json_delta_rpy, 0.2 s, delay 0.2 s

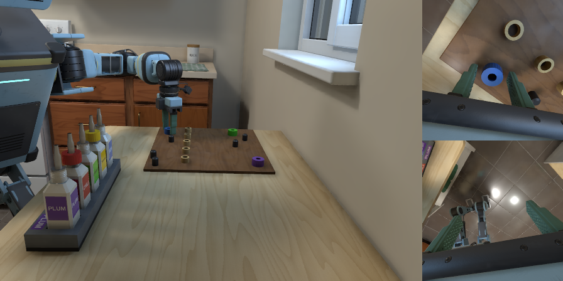R 358 -279 1041, 0 0 -100, 0 -100 0, 110. L 270 508 807, 0 1 -100, 93 -37 0, 52. Base. Camera 1062 -317 1153, -56 76 -32, 80 60 4

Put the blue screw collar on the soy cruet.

{"left": {"grip": 0.20}}
